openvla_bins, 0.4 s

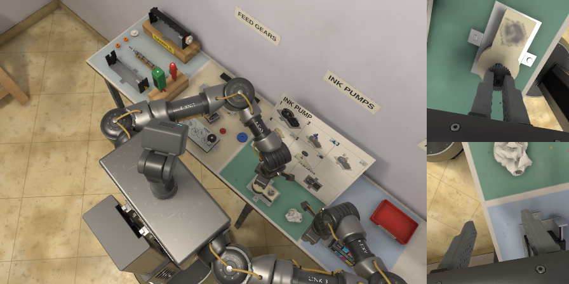R 359 335 1246, -4 39 92, 67 -67 31, 58. L 199 156 1350, -3 39 92, -54 77 -35, 13. Base. Camera 1385, 3 -39 -92

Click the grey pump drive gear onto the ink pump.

128 128 128 128 128 128 135 128 129 130 128 128 128 16 128 128 128
